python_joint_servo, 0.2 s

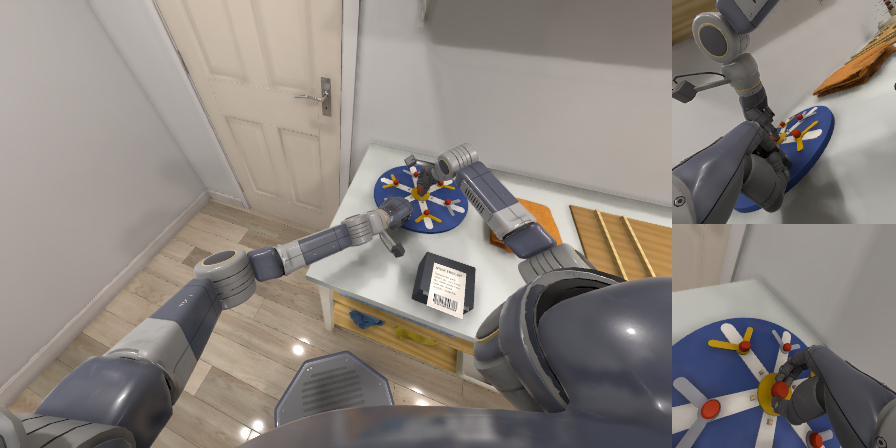R joints 62 61 -74 75 39 -64 34, 589 -424 36, 0 1 -100, 92 -39 0, 19, tips 14 30 124, 24 63 125, 6 63 125, -10 41 57, -22 41 51. L joints -18 55 -76 53 16 -12 40, 491 -324 20, 25 -48 -84, -39 74 -54, 0, tips 21 -44 80, 17 -50 125, 6 -43 74, -10 -40 66, -22 -38 60. Torso joints 581. Base. Head -12 53. Camera 105 -18 584, 59 -12 -80, -21 -98 0
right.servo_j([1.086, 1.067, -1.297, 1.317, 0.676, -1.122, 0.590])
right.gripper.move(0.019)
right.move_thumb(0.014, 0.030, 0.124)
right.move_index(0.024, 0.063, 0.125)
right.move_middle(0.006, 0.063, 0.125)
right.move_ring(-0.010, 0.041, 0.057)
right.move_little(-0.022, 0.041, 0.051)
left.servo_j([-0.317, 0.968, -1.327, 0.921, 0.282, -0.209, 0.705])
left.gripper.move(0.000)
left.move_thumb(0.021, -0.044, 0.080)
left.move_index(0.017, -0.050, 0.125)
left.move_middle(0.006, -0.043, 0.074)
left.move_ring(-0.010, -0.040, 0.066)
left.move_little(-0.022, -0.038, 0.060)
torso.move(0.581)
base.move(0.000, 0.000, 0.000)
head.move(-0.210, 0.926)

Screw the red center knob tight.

right.servo_j([0.952, 1.053, -1.252, 1.283, 0.438, -1.357, 1.054])
right.gripper.move(0.004)
right.move_thumb(0.016, 0.044, 0.120)
right.move_index(0.023, 0.058, 0.123)
right.move_middle(0.006, 0.056, 0.122)
right.move_ring(-0.011, 0.042, 0.056)
right.move_little(-0.021, 0.041, 0.051)
left.servo_j([-0.319, 0.969, -1.330, 0.915, 0.285, -0.210, 0.705])
left.move_index(0.017, -0.052, 0.125)
left.move_ring(-0.010, -0.041, 0.066)
